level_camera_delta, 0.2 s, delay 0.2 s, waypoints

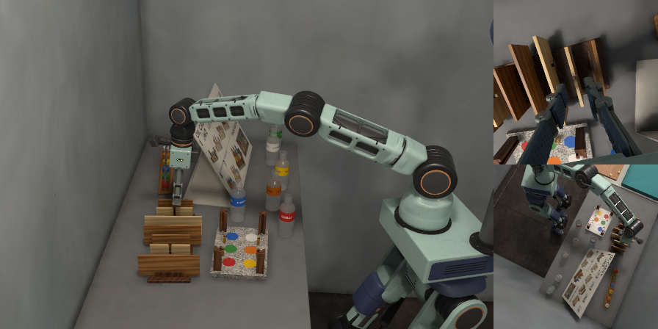R -174 983 1451, -9 100 -1, -4 1 100, 29. Base. Camera 1110, 2 51 86, 100 -4 0

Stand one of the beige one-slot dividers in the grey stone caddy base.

R499504501500500501500
